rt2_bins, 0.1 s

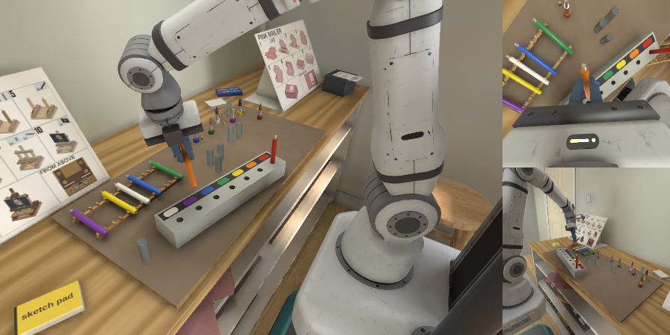R 488 106 140, 1 -31 -95, -70 -68 22, 11. Base. Camera 111 499 502, 38 -71 -59, -86 -50 5

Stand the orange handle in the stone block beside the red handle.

0 120 119 131 122 120 119 236 128 128 128
